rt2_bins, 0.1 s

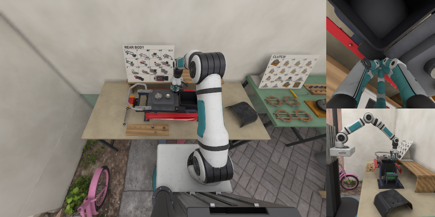R 677 78 191, 0 0 -100, 10 100 0, 7, tips 0 -12 147, 10 -4 146, 7 8 146, -6 11 146, -13 -2 147. Base. Head 0 57. Camera 14 188 906, 54 0 -84, 0 -100 0

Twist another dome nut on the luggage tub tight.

0 128 128 128 128 128 87 255 128 128 128 128 128 128 128 128 128 128 128 128 128 128 128 128 128 128 128 128
